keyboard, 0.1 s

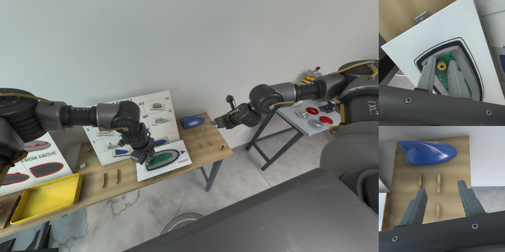R 141 479 458, -35 74 57, 86 0 52, 50. L -194 565 280, 0 100 0, 36 0 93, 20. Base. Camera 624, 0 75 66, 100 0 0

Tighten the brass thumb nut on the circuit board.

L> q12
